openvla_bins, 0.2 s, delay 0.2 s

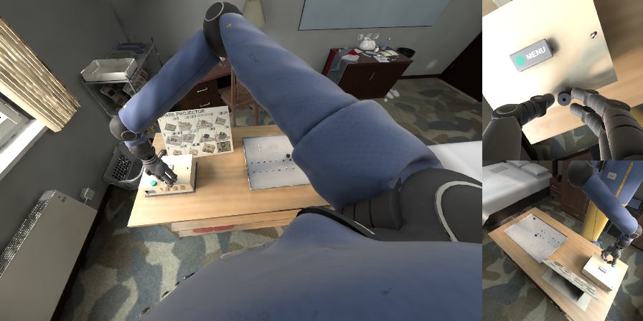R -384 102 824, 0 60 80, 93 29 -22, 28, tips 0 -26 176, 15 25 178, -15 24 178. Base. Head -26 53. Camera 1645, 0 -60 -80

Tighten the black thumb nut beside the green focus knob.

128 128 128 128 80 65 47 128 128 128 128 128 128 128 128 128 128 128 128 128 128
